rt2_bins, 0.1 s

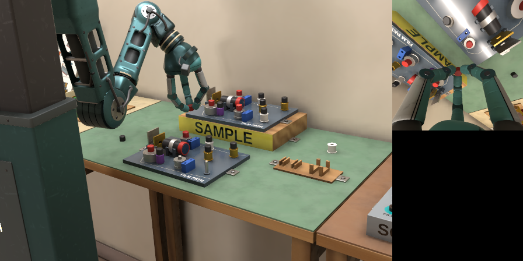R 383 -97 104, 11 -8 -99, -6 99 -9, 11, tips 0 -13 152, 13 7 152, -12 7 152. Base. Camera -693 -660 480, 84 43 -35, 44 -90 -6

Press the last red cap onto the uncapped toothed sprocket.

0 112 119 128 129 129 121 255 128 128 128 128 128 128 128 128 128 128 128 128
